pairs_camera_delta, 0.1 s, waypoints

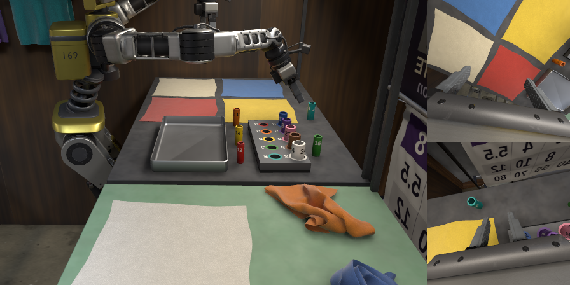R 271 -147 1286, 50 78 38, 5 42 -91, 36. L -24 -385 1460, -1 91 42, 27 41 -87, 110. Base. Camera 507, 1 -91 -42

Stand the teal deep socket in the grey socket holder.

R: position x=+44 y=-18 z=+42 rotation rx=+0.1 ry=-1.5 rz=+0.9 grip=+8 | L: position x=+0 y=+0 z=-1 rotation rx=-0.1 ry=+0.0 rz=+0.0 | base forward=+0 left=+0 turn_left=+0.0
